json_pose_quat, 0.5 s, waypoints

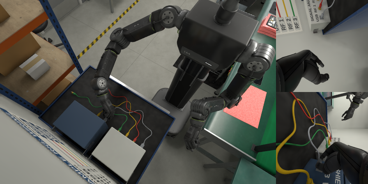R 581 -258 60, 68 7 -73, -10 99 0, 4, tips 15 28 104, 14 51 105, 6 38 52, -8 35 47, -18 35 43. L 464 208 135, 35 74 -57, -91 42 0, 13, tips 13 -21 104, 12 -57 106, 5 -36 62, -8 -33 56, -18 -33 49. Base. Camera 714 20 958, -37 -23 -90, -57 82 3
{"right": {"position": [0.581, -0.258, 0.060], "rotation": [0.370, -0.046, 0.928, 0.021], "gripper": 0.004, "thumb": [0.015, 0.028, 0.104], "index": [0.014, 0.051, 0.105], "middle": [0.006, 0.038, 0.052], "ring": [-0.008, 0.035, 0.047], "little": [-0.018, 0.035, 0.043]}, "left": {"position": [0.464, 0.208, 0.135], "rotation": [0.392, -0.478, 0.746, 0.248], "gripper": 0.013, "thumb": [0.013, -0.021, 0.104], "index": [0.012, -0.057, 0.106], "middle": [0.005, -0.036, 0.062], "ring": [-0.008, -0.033, 0.056], "little": [-0.018, -0.033, 0.049]}, "base": [0.000, 0.000, 0.000]}

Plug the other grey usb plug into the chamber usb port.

{"right": {"position": [0.592, -0.259, 0.060], "rotation": [0.372, -0.045, 0.927, 0.019], "gripper": 0.000, "thumb": [0.017, 0.062, 0.085], "index": [0.020, 0.017, 0.084], "middle": [0.006, 0.037, 0.053], "ring": [-0.009, 0.035, 0.047], "little": [-0.018, 0.034, 0.044]}, "left": {"position": [0.465, 0.208, 0.135], "index": [0.013, -0.057, 0.105], "little": [-0.018, -0.033, 0.048]}}
